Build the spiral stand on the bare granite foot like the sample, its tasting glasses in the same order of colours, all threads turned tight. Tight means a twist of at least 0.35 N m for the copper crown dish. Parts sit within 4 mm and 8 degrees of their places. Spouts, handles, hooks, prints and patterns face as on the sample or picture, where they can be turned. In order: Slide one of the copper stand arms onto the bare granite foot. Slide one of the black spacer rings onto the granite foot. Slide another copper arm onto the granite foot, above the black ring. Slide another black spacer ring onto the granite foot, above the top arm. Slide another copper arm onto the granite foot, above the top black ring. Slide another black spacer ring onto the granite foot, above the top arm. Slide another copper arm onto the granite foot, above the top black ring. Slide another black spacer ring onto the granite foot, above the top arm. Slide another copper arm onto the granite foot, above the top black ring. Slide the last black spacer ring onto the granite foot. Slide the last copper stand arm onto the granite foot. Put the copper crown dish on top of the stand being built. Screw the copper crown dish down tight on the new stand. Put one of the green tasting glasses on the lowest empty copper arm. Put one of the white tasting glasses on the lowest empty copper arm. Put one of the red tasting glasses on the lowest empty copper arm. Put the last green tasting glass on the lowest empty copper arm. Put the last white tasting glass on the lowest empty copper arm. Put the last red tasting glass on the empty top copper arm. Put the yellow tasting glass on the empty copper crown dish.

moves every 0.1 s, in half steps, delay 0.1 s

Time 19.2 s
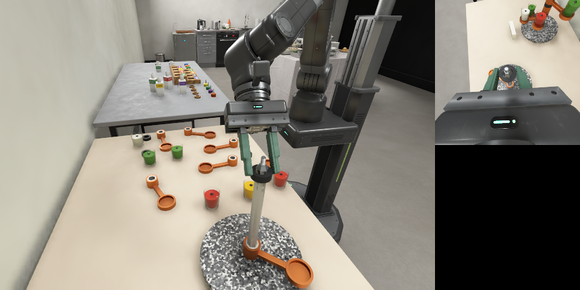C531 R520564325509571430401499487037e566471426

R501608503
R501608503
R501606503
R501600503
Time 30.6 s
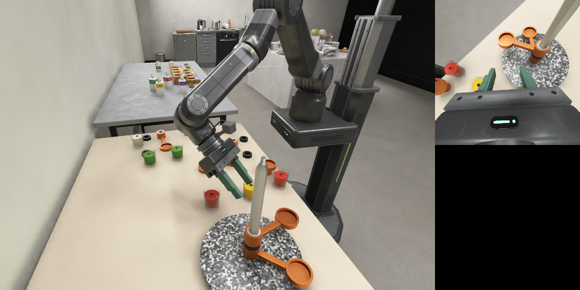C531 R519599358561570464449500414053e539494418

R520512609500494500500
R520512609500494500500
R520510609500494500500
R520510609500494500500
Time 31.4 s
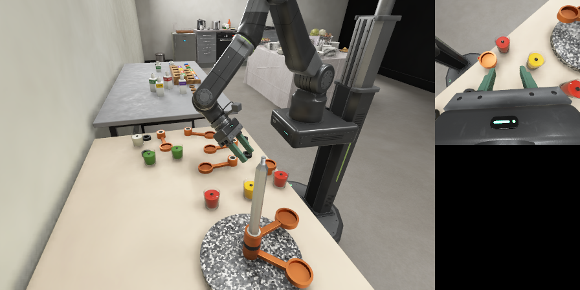C531 R527604404564571469456500410053e535483437

R518512608
R519516606502494501500
R518524601
R514540574500494500500
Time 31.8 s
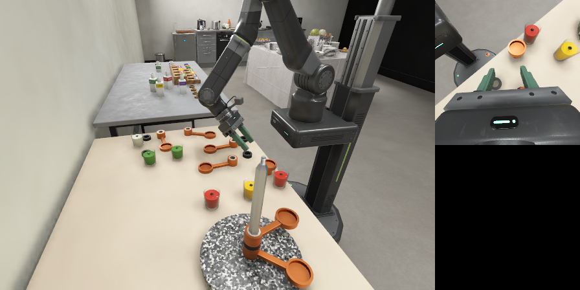C531 R531608427565571471460500408056e532481447

R507548545
R503534520
R503510506502498501500
hold
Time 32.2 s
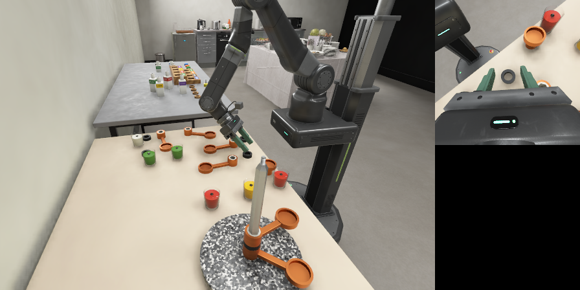C531 R532616436565570472462500408056e525486451

hold
R500500500
hold
R501500498
R501500498
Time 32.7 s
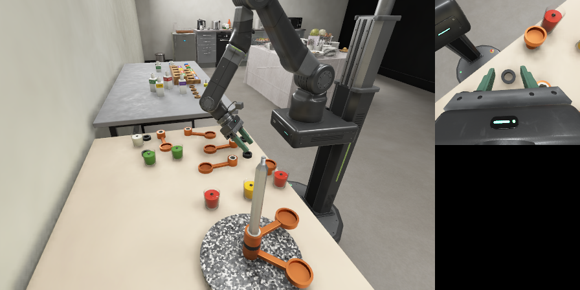C531 R532616436565571473462500407056e525486450

hold
hold
R502520501
R502540501
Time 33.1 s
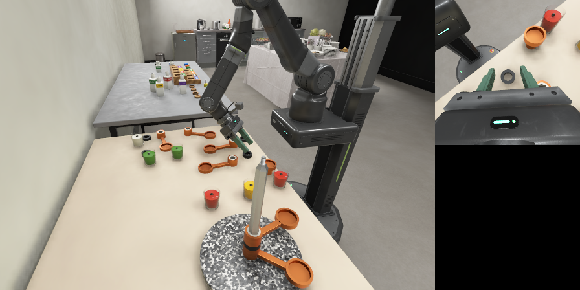C531 R532616436565571473462500407056e525486450

R500542500
R500532500
R502518501
hold
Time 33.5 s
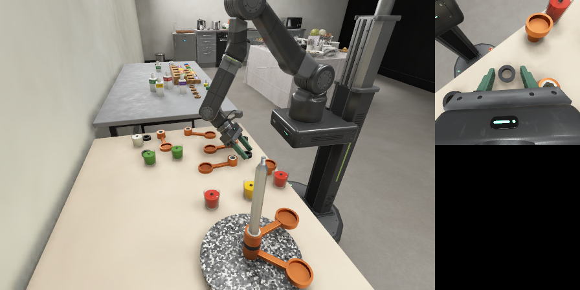C531 R532624435566571473462500407056e520493448

hold
R502498501500500500469
hold
hold
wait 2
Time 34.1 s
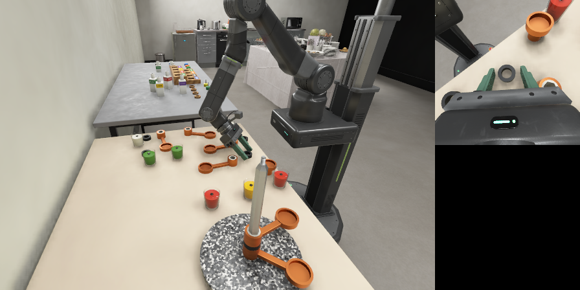C531 R532625435565571473462500407052e520493448

hold
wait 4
R504498502
hold
hold
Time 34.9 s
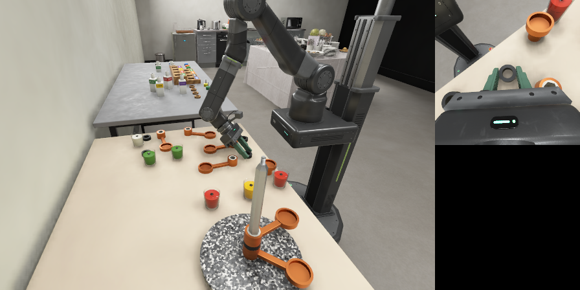C531 R532624436565571473462500407037e520493448

hold
R502468501
R501434498
R499414486500502500500
R498412467
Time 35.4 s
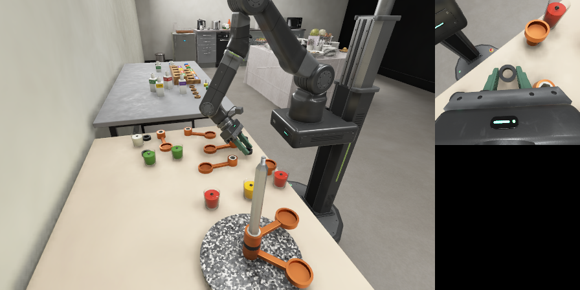C531 R532618435565571473462500408037e524487449

R496422441500504500500
R493434421
R492442411498504499500
R493444409498506499500
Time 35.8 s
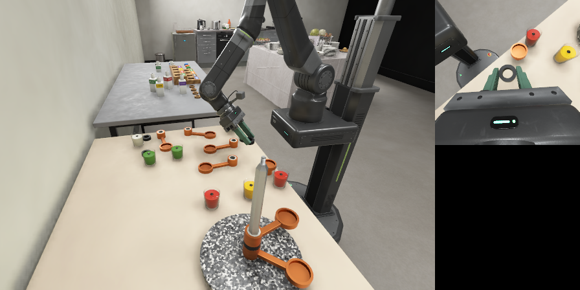C531 R531601424565571472460500408037e536477448

R493446409
R493446409500504500500
R493446409498504499500
R492444411498506499500
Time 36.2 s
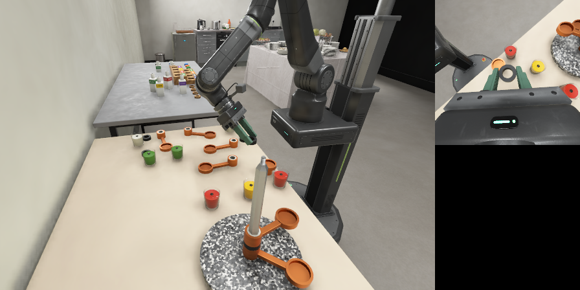C531 R529590404564571470457501410037e544473443

R492444411
R493444409499504502500
R494446412499506502500
R494444412498506499500
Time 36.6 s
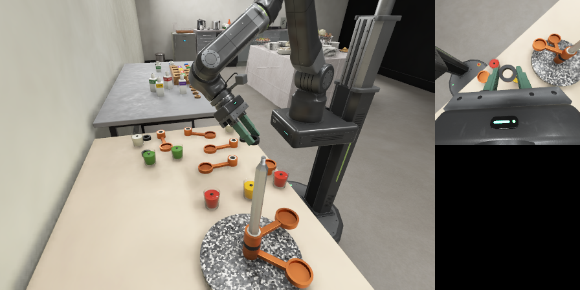C531 R527578384563571469455501411037e549472438

R492444411498504499500
R492446411498504499500
R492446411498504499500
R492444411500506500500
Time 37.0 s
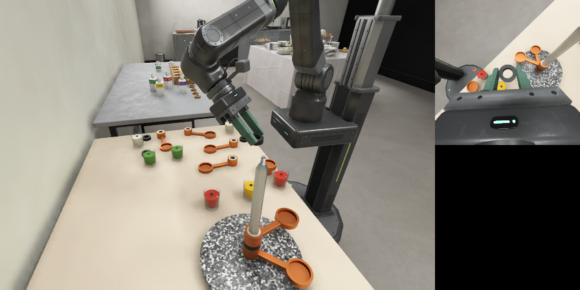C531 R525566364562571466452501412037e552474432

R493444409499506502500
R494444412497504501500
R493448409498504499500
R492456411498504499500
